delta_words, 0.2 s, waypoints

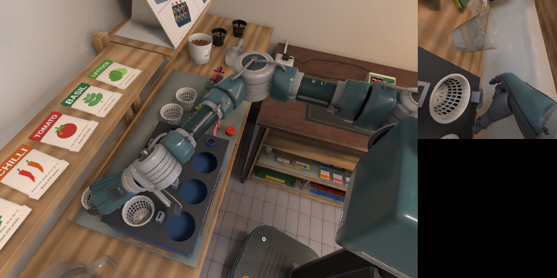R -227 597 239, -39 82 42, -74 -1 -68, 72, tips 15 -12 123, 15 106 123, 6 44 74, -10 40 66, -21 40 60. Base. Camera 731, 4 81 59, 100 -5 0

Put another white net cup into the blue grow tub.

R left 41 down 12 away 15 ccw 1t500500500i500500500m500500500l499500499 B499500500
